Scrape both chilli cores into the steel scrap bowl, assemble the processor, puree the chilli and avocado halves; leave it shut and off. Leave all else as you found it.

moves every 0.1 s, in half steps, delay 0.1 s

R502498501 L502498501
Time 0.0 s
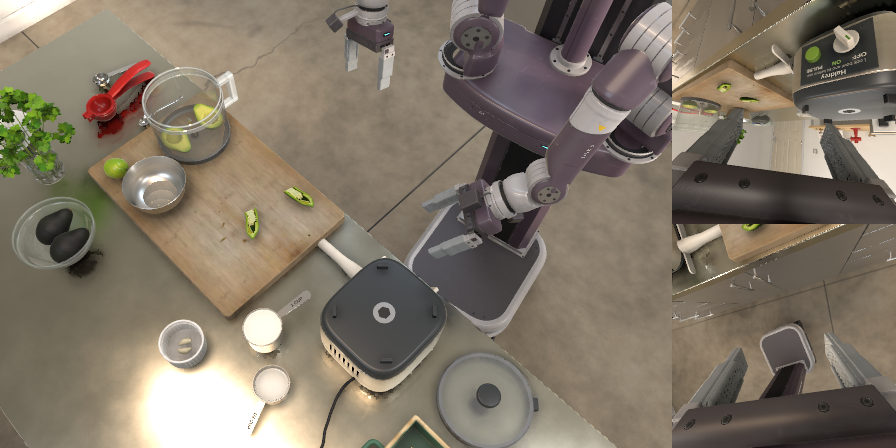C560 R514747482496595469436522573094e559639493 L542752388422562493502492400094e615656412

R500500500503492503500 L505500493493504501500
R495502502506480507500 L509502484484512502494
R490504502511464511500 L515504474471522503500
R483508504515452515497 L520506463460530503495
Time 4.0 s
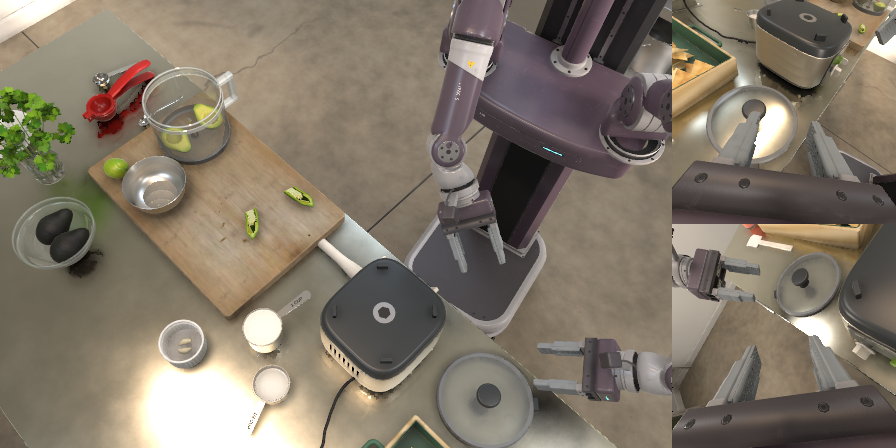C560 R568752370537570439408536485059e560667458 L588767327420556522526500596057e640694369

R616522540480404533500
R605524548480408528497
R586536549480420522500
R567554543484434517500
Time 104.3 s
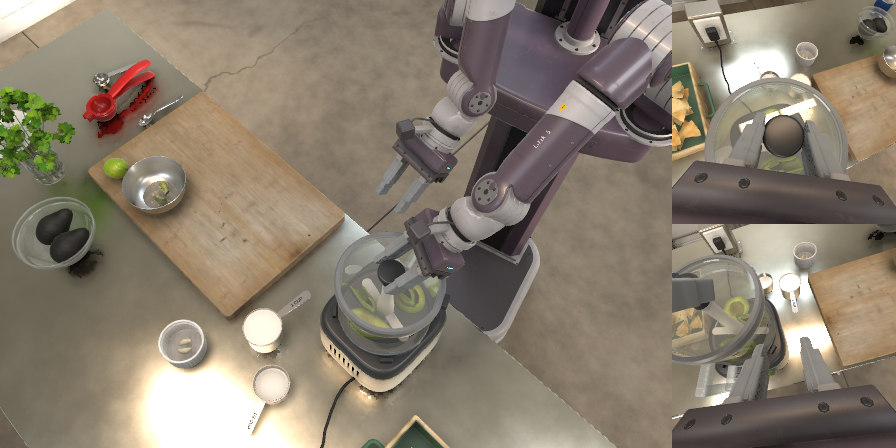C560 R520726389447574458438500578039e557623446 L517723351435574483476501597045e599639395

L498522504502508496500
L498520504502520496500
L498518506502530496500
L498516506500532496500
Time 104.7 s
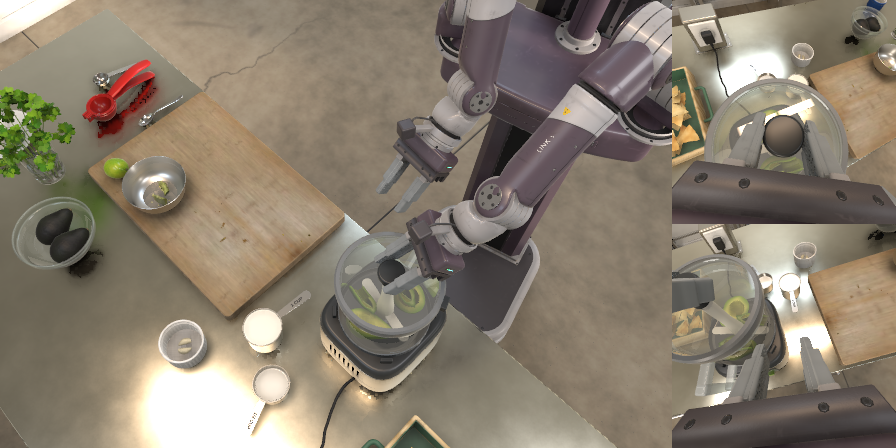C560 R520726389447574458438500578039e557623446 L517723351433573487482501598045e599641394

L498516506500532496500
L498516506500532496500
L498516504499534497500
L498514504499534497500
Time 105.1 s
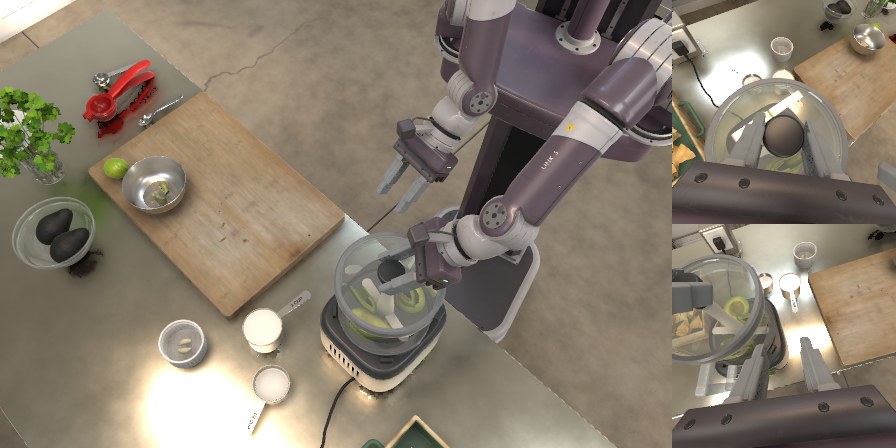C560 R520726389447574458438500578039e557623446 L517723352432573502504501600045e599643389

L498514504499534497500
L498514504499536497500
L498514504499530497500
hold
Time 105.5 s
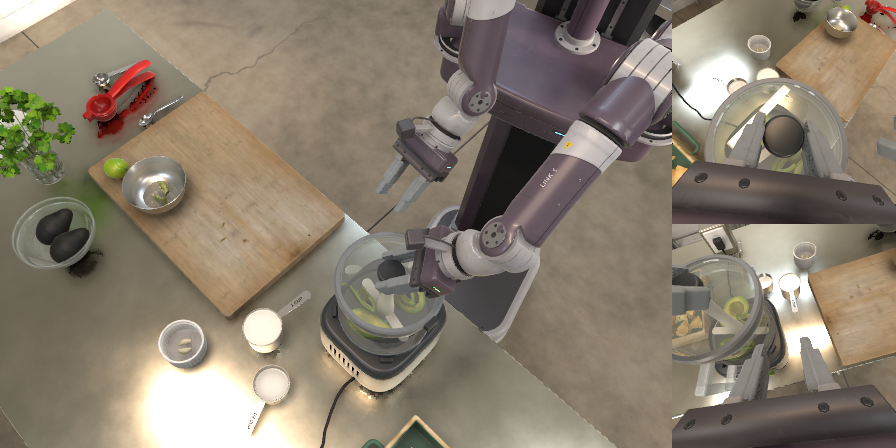C560 R520726389447574458438500578039e557623446 L517723353435574518527500596045e598648385

hold
hold
L500500500500500500500
hold
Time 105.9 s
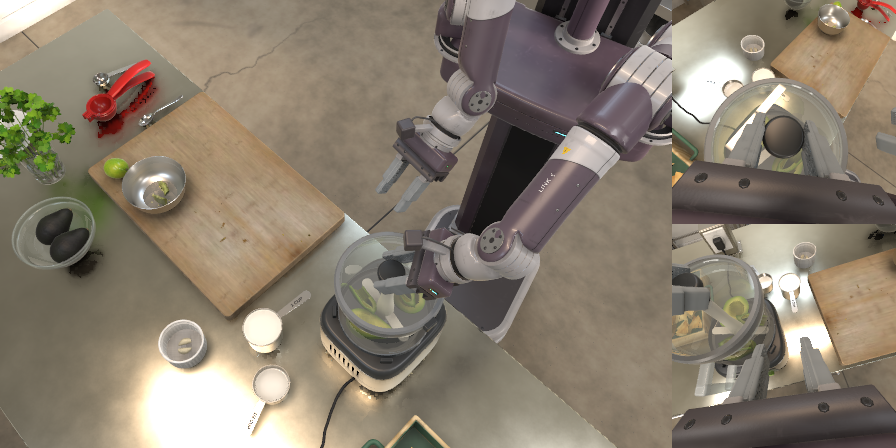C560 R520726389447574458438500578039e557623446 L517723353435574520530500596045e598649384

hold
hold
L501498503
hold
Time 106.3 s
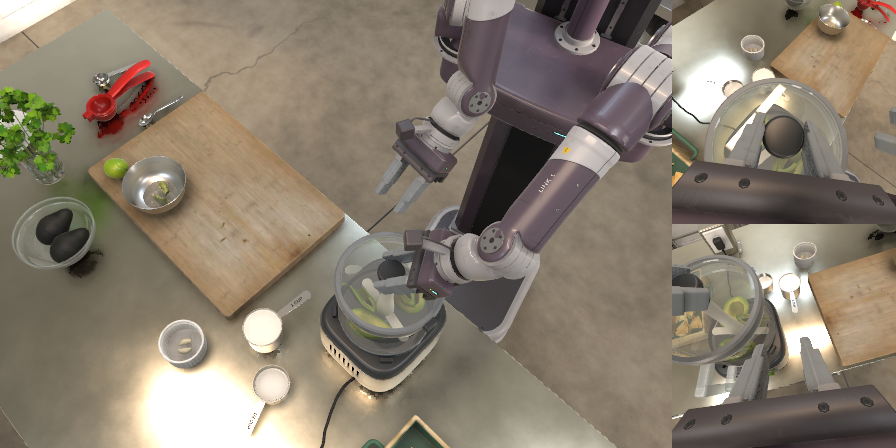C560 R520726389447574458438500578039e557623446 L517723353435574520530500596045e598648384

hold
hold
hold
hold
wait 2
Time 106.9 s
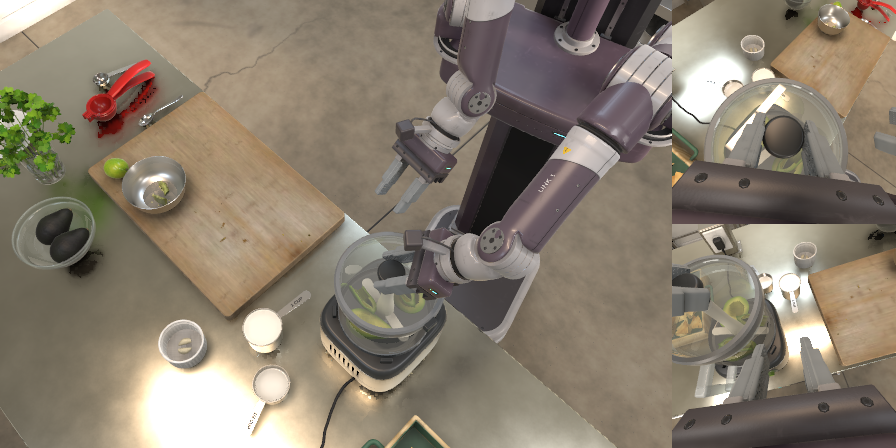C560 R520726388447574458438500578039e557623446 L517723353436574520530500596045e598648384

R507502505509490504500 L501506503500500500521
R515508506518480510500 L499512502
R520514508527470513500 L499514502
R525518508536462517500 L500500500
R531526509544452520500 L504478502
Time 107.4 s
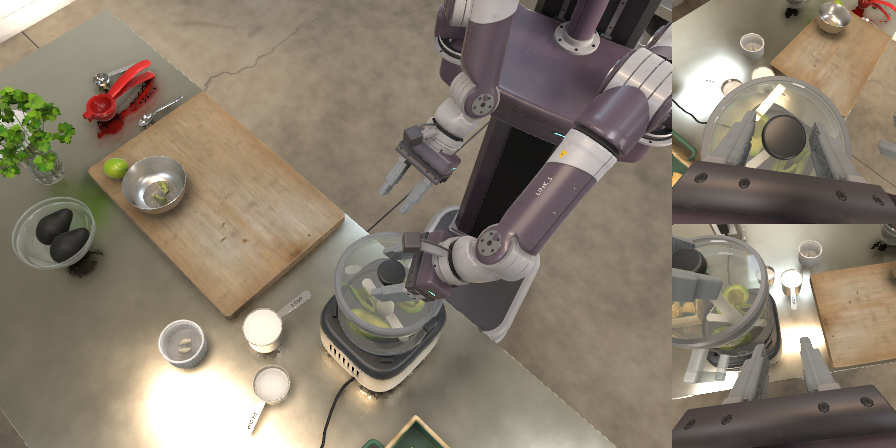C560 R522728389448576460429487569039e558623445 L517725353436574520530500596066e597649384

R534532508550444525500 L506458502
R534538506554440527500 L510446506
R534540501556438528500 L517442511
R531542498556438526500 L530442521
